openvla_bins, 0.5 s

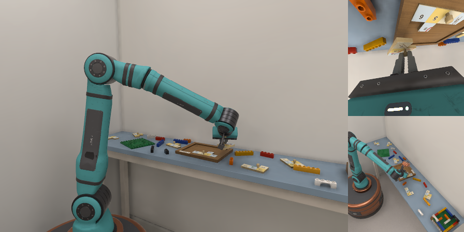R 249 127 1074, 14 50 86, -99 -2 17, 10. Camera 373, 0 -99 -15

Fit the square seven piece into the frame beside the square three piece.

106 144 146 128 106 125 1
